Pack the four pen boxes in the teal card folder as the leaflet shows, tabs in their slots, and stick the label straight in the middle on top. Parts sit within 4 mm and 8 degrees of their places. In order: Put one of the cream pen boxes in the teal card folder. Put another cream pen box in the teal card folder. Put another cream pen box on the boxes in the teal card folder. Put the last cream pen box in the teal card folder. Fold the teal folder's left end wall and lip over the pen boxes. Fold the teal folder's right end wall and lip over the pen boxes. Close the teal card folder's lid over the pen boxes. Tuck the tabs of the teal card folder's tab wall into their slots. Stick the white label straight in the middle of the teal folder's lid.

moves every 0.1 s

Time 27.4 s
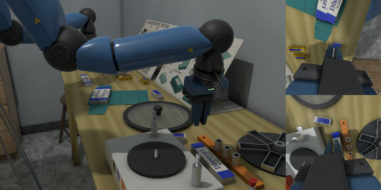C521 R532577402496597523596497528009e455527387 L440580537500600497402500480010e376531491

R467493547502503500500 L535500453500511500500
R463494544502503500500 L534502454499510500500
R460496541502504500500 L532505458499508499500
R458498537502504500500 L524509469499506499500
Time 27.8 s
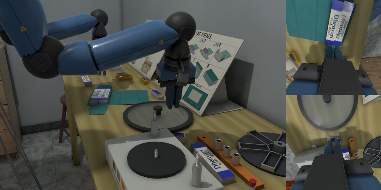C521 R516575422498597525597496523009e440532392 L454581517500600497400499495010e382530487

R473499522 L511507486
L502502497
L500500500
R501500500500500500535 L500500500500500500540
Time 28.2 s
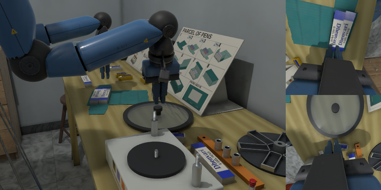C521 R509574427499597526598496521009e435534392 L457583514500600496400500497010e383530486

R508500494 L495500507500499500500
R519501485501501500500 L487501519500498500500
R530503475 L479502531500495500500
R537505466501501500500 L473503542500493500500
